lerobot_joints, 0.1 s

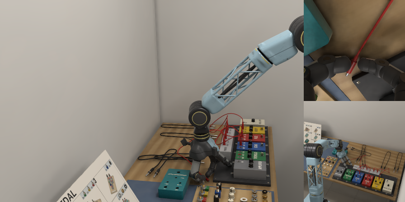R joints -27 27 -11 106 -1 51 129, 649 163 6, -4 -11 -99, -37 -92 12, 9, tips 0 -17 158, 30 125 157, 0 15 160, -30 122 159. Torso joints 319. Base. Camera 241 1500 722, 41 -87 -27, -91 -41 -5
{"j1.pos": -26.6, "j2.pos": 27.2, "j3.pos": -11.0, "j4.pos": 106.4, "j5.pos": -0.7, "j6.pos": 50.6, "j7.pos": 128.6, "grip.pos": 6, "thumb_x.pos": 0.0, "thumb_y.pos": -17.4, "thumb_z.pos": 158.0, "index_x.pos": 30.3, "index_y.pos": 125.0, "index_z.pos": 156.6, "middle_x.pos": 0.0, "middle_y.pos": 15.3, "middle_z.pos": 159.8, "ring_x.pos": -30.3, "ring_y.pos": 122.2, "ring_z.pos": 159.3, "t1.pos": 319.4, "forward.pos": 0.0, "left.pos": 0.0, "turn_left.pos": 0.0}

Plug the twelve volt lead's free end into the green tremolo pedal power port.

{"j1.pos": -26.6, "j2.pos": 27.1, "j3.pos": -11.1, "j4.pos": 106.3, "j5.pos": -0.7, "j6.pos": 50.8, "j7.pos": 128.6, "grip.pos": 3, "thumb_x.pos": 0.0, "thumb_y.pos": -13.9, "thumb_z.pos": 158.0, "index_x.pos": 30.3, "index_y.pos": 125.2, "index_z.pos": 157.0, "middle_x.pos": 0.0, "middle_y.pos": 11.8, "middle_z.pos": 159.8, "ring_x.pos": -30.3, "ring_y.pos": 125.3, "ring_z.pos": 156.7, "t1.pos": 319.4, "forward.pos": 0.0, "left.pos": 0.0, "turn_left.pos": 0.0}
